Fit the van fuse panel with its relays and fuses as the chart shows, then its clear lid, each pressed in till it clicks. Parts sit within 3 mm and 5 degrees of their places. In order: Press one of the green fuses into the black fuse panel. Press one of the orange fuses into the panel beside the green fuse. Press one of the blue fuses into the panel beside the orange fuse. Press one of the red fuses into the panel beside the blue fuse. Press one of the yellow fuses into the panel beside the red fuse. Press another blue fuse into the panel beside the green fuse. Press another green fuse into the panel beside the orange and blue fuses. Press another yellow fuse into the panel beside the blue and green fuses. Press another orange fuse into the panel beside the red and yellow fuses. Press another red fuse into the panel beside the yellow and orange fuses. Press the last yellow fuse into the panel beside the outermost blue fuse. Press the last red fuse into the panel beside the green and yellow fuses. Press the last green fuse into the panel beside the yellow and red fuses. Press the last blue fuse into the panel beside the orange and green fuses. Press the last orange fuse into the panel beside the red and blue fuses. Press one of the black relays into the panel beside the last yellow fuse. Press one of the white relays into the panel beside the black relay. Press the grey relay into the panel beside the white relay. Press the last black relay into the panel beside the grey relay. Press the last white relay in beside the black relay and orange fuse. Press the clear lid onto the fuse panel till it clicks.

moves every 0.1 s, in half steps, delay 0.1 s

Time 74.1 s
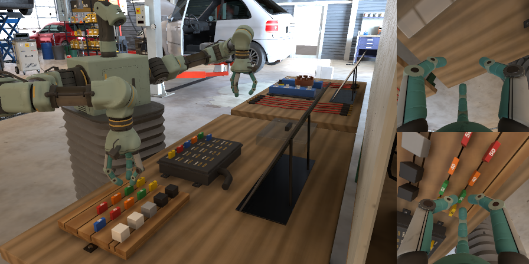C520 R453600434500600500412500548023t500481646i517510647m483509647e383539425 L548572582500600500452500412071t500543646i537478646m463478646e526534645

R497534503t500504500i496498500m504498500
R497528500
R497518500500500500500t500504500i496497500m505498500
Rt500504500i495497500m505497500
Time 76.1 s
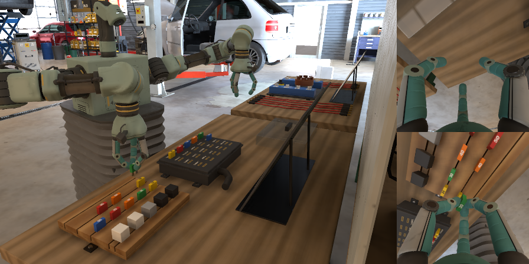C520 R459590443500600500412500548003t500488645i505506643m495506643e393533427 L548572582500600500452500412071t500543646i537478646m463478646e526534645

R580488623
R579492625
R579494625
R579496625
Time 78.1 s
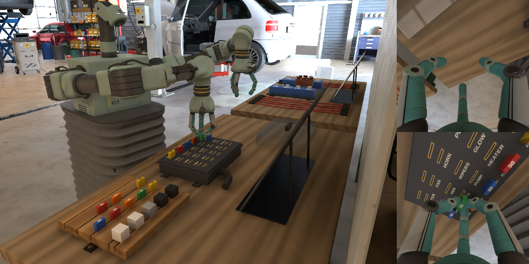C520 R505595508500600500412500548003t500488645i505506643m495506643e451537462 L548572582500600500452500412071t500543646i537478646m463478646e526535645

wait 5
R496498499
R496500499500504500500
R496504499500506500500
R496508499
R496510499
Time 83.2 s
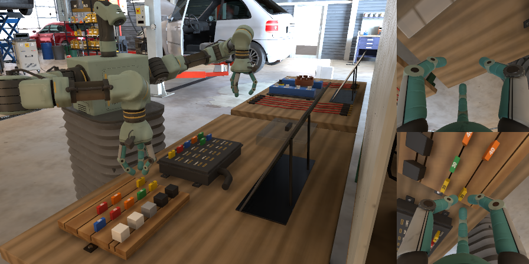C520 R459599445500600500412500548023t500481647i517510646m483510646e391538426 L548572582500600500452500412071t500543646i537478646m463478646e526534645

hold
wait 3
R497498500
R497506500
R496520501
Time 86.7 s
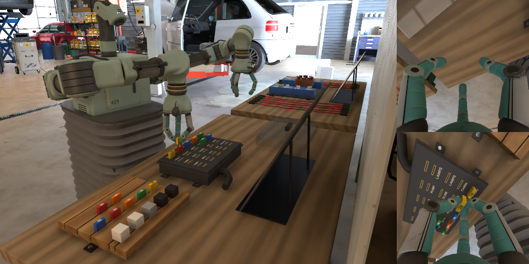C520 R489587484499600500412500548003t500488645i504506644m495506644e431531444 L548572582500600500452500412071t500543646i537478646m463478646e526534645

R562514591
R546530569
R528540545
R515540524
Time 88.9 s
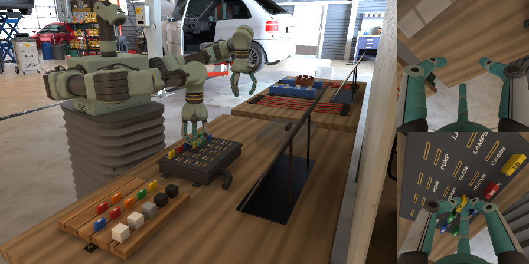C520 R498599497500600500413500549003t500489645i504507644m495507643e443539453 L548572582500600500452500412071t500543646i537478646m463478646e526534645

R497520500m536475457
R497524500
R497524500i464475455
Rt500535472
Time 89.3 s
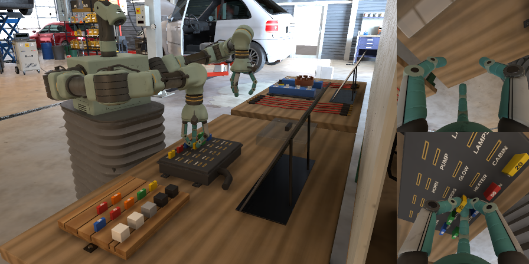C520 R498601497500600500413500549003t500489645i504507644m495507643e444540453 L548572582500600500452500412071t500543646i537478646m463478646e526534645

hold
hold
R497508500t500520488i478485481m522485482
R497500500t500501500i499500500m501500500
R497498500t500499500i501501500m499501500
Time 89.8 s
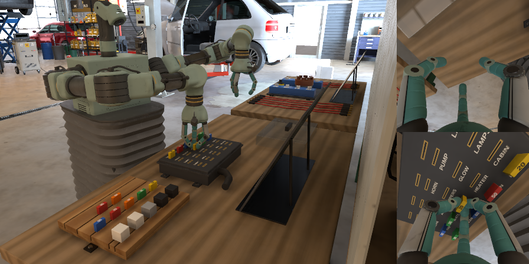C520 R498601497500600500413500549004t500488645i505507645m495507644e444540453 L548572582500600500452500412071t500543646i537478646m463478646e526534645

R497498500t500498500i502501500m498501500
Rt500497499m498500499
R497492500i501500499
R497480500e503500503
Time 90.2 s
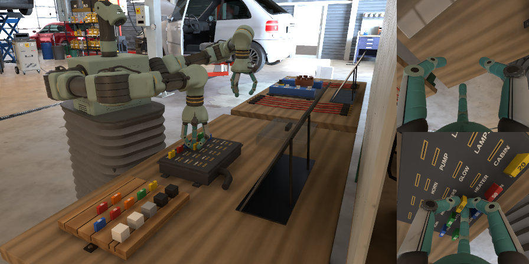C520 R498601497500600500413500549010t500484645i507509645m492509644e444540453 L548572582500600500452500412071t500543646i537478646m463478646e526534645

R496466499t500501500e497486500
R487450484t500502500e490478493
R476442467t500499501i505501501m496501501e475466480
R454450436t500497501i507501502m494501502
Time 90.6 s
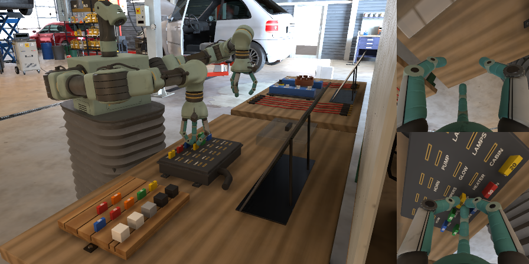C520 R498595495500600500413500549011t500485645i509509644m491509644e442537452 L548572582500600500452500412071t500543646i537478646m463478646e526534645

R434468408t500496502i507501502m493501503
R418484387t500497501i505501501
R413496378t500498501i503500501m496500501
R410500375
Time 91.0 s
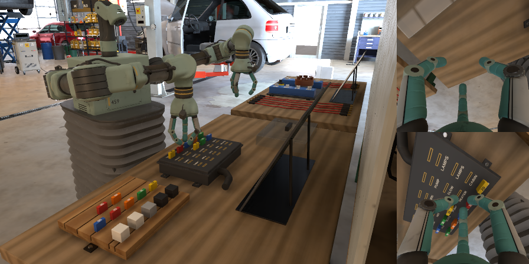C520 R487591480500600500413500549022t500481646i516510646m484510646e428534441 L548572582500600500452500412071t500543646i537478646m463478646e526534645

R410502375t500499500i501500500
R410502375i501500500
R411504374
R410504375
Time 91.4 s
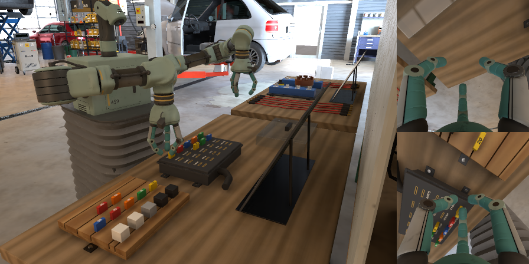C520 R473592461500600500413500549024t500480646i517510646m483510646e409534431 L548572582500600500452500412071t500543646i537478646m463478646e526534645

R410504372
R410504375
R410504375
R416506381
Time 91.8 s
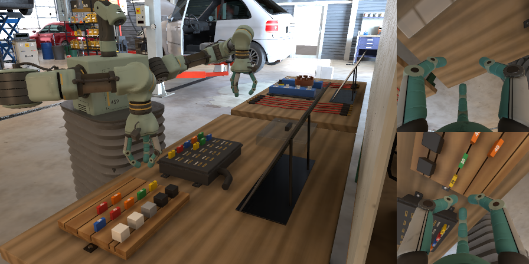C520 R460593442500600500413500549024t500480646i517510646m483510646e391534426 L548572582500600500452500412071t500543646i537478646m463478646e526534645

R421510389
R434518408500498500500
R447526426
R463532452
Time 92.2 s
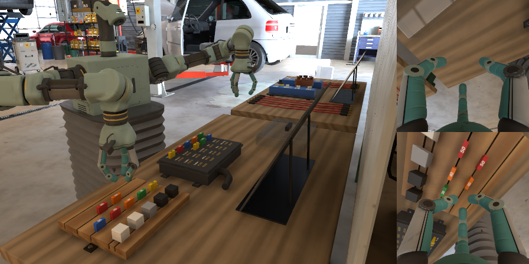C520 R449595427500600501412500548024t500480646i517510646m483510646e378536425 L548572582500600500452500412071t500543646i537478646m463478646e526534645

R479530473
R489522489
hold
hold
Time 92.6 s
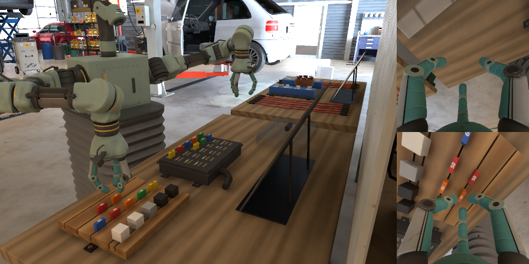C520 R447599423500600500412500548024t500480646i517510646m483510646e376538425 L548572582500600500452500412071t500543646i537478646m463478646e526534645

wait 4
R499498501
R500498503
hold
hold
hold
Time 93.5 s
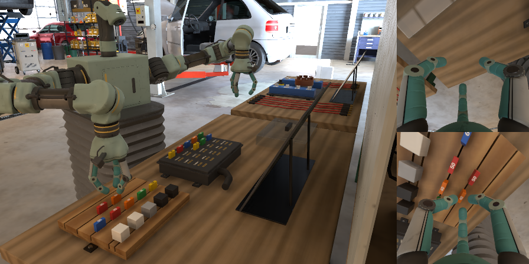C520 R447600423500600500412500548024t500480646i517510646m483510646e376538425 L548572582500600500452500412071t500543646i537478646m463478646e526534645

hold
R497510500
R497522500
R497532500
R497532500t500504500i497498500m503498500
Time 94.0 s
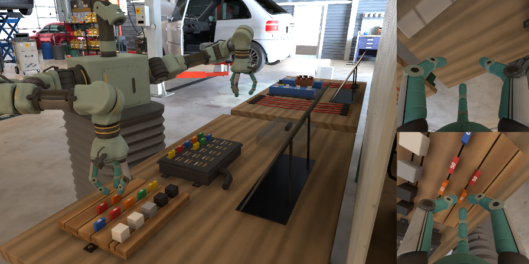C520 R447602423500600500412500548024t500480646i517510646m483510646e376540424 L548572582500600500452500412071t500543646i537478646m463478646e526534645

R497526500i496498500m504498500
R497518500t500505500i496497500m504498500
Rt500505500i496497500m504498500
Rt500502500i496497500m504498500
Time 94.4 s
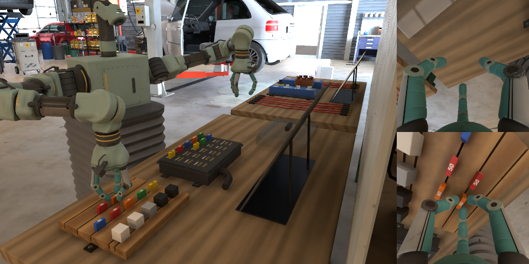C520 R447606423500600500412500548015t500485647i514508647m486508647e376542424 L548572582500600500452500412071t500543646i537478646m463478646e526534645

Ri499499499m501499499
Rt500516491i481489487m519488487
Rt500530479i466480468m533480469
Rt500538469i462476456m538476457
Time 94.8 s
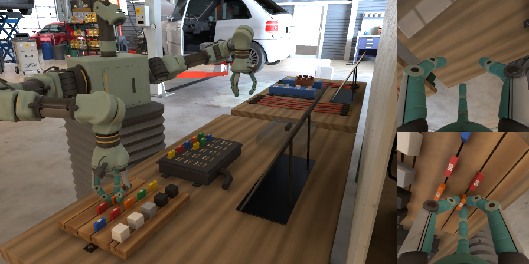C520 R447606423500600500412500548005t500486646i506506644m494506643e376542424 L548572582500600500452500412071t500543646i537478646m463478646e526534645

Rm535477459
R499494501t500535471i466476459
R499484501t500535472
R499470501
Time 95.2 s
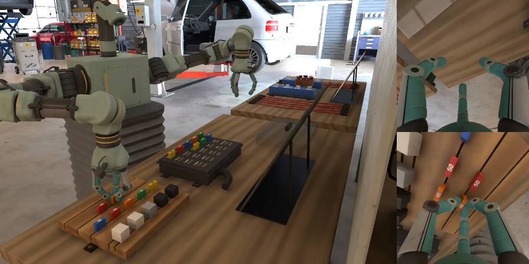C520 R447606423500600500412500548003t500488645i505507643m495507643e376542424 L548572582500600500452500412071t500543646i537478646m463478646e526534645

R500444503
R503422508
R520410531
R539412560
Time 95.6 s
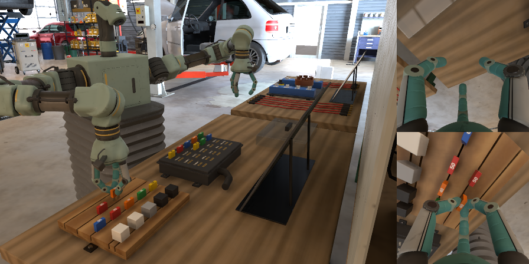C520 R447598424500600500412500548003t500488645i505507643m495507643e377536425 L548572582500600500452500412071t500543646i537478646m463478646e526534645

R559434588
R570458605
R577478615
R580488621
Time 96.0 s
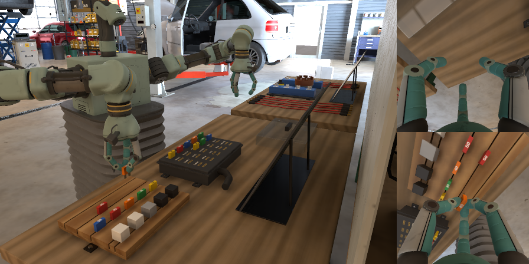C520 R456588436500600500412500548003t500488645i505507643m495507643e388532426 L548572582500600500452500412071t500543646i537478646m463478646e526534645

R582492622
R582494622
R580494621
R580494621
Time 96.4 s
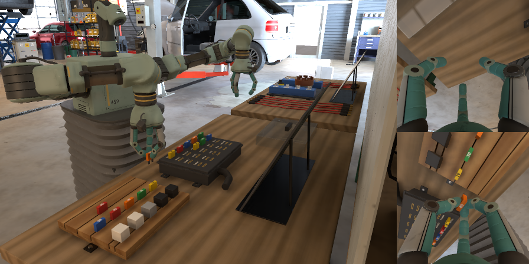C520 R470587454500600500412500548003t500488645i505507643m495507643e406531431 L548572582500600500452500412071t500543646i537478646m463478646e526534645

R582494619
R582496619
R576500613
R569506604
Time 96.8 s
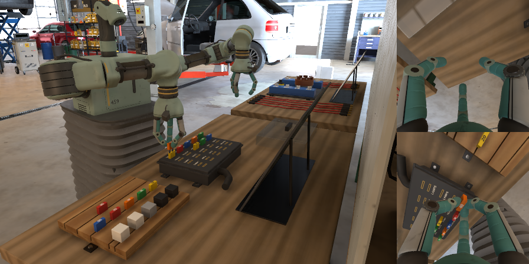C520 R483587472499600500412500548003t500488645i505507643m495507643e424530439 L548572582500600500452500412071t500543646i537478646m463478646e526534645

R553522582
R538536561
R521542535
R508536517
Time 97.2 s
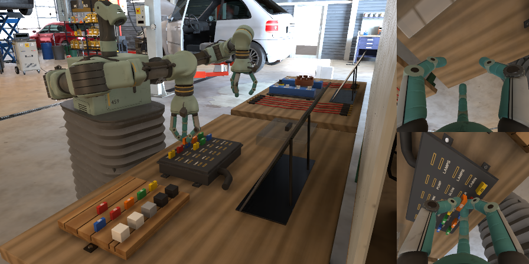C520 R492591485499600500412500548003t500488645i505507643m495507643e434534445 L548572582500600500452500412071t500543646i537478646m463478646e526534645

R501524507
hold
hold
hold
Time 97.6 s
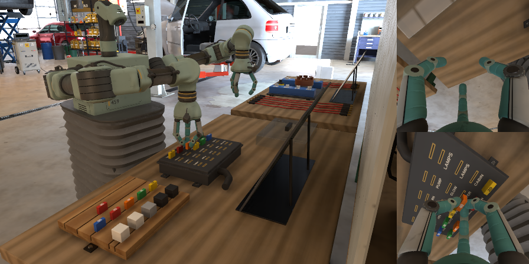C520 R493595486500600500412500548003t500488645i505507643m495507643e435536446 L548572582500600500452500412071t500543646i537478646m463478646e526534645

hold
hold
R496498499
R494502497500496500500
R493504499
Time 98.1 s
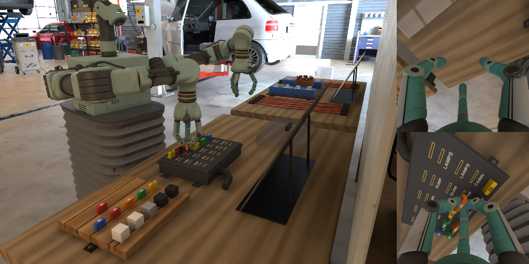C520 R493595486500600500412500548003t500488645i505507643m495507643e435536446 L548572582500600500452500412071t500543646i537478646m463478646e526534645

R494508500
R497510500
R497512500
R497514500
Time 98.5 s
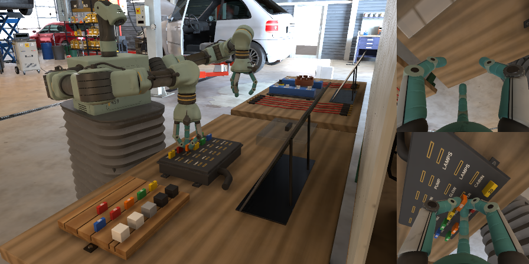C520 R493597486500600500412500547003t500488645i505507643m495507643e435537445 L548572582500600500452500412071t500543646i537478646m463478646e526534645

R497514500
R497514500
R497516500
R497518500
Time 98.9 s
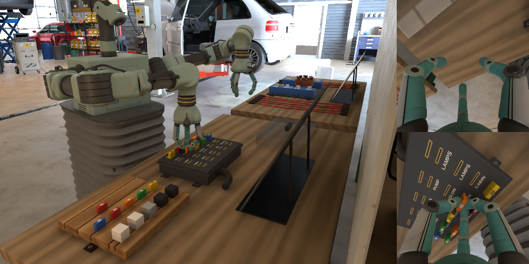C520 R492599486500600500412500547003t500488645i505507643m495507643e435538445 L548572582500600500452500412071t500543646i537478646m463478646e526534645

R497518500
R496520499
R496524499
R496524499
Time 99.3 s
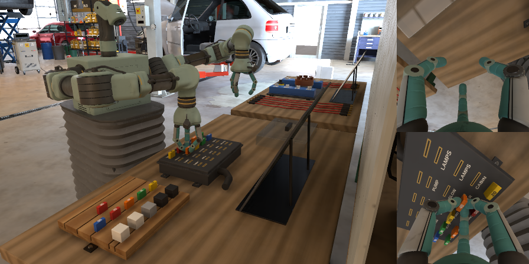C520 R492600486500600500412500547003t500489644i505507643m495507643e435539445 L548572582500600500452500412071t500543646i537478646m463478646e526534645

hold
hold
hold
R496506499t500519488i479486483m521486483
R496498499t500500501i499500500m501500500
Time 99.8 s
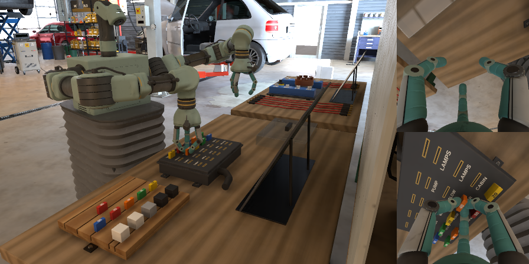C520 R492600486500600500412500547003t500488644i505507643m495507643e435540445 L548572582500600500452500412071t500543646i537478646m463478646e526534645

Rt500499500i501501500m499501500
R497498500t500498500i502501500m498501500
R497496500t500498499i502500499m498500499
R497492500
